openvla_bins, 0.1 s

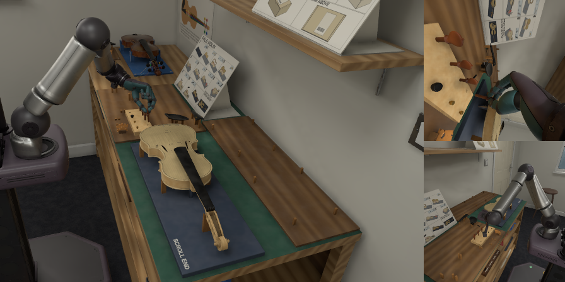R -259 -126 1473, 31 93 -22, 91 -22 35, 0, tips 15 39 124, 23 53 126, 6 54 125, -10 42 56, -22 41 51. Base. Camera 775, 8 -85 -52

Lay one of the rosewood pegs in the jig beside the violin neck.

133 126 110 136 136 129 0 128 128 128 128 128 128 128 128 128 128 128 128 128 128 128 128 128 128
